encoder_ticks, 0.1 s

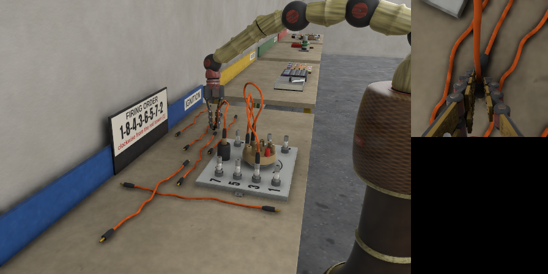R joints 31 73 12 40 12 64 -136, 711 -350 41, -4 24 -97, 99 15 0, 13. Torso joints 401. Base. Camera 787 1130 572, -2 -93 -37, -100 2 1
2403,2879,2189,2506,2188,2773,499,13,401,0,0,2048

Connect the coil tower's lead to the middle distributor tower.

2403,2847,2198,2529,2187,2769,502,0,401,0,0,2048
